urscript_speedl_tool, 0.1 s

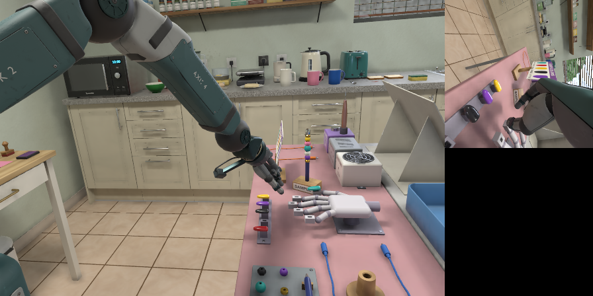R 124 373 760, 53 85 -6, 17 -4 98, 12, tips 15 27 124, 15 66 125, 7 43 74. Base. Camera 452, -2 32 95, 100 7 0

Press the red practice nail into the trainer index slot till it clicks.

speedl(in_tool([0.110, -0.035, 0.001, -0.02, 0.06, -0.02]), a=5)
rq_move(223)
set_thumb([0.000, 0.000, 0.000])
set_index([0.000, 0.000, 0.000])
set_middle([0.000, 0.000, 0.000])
set_base([0.000, 0.000, 0.00])
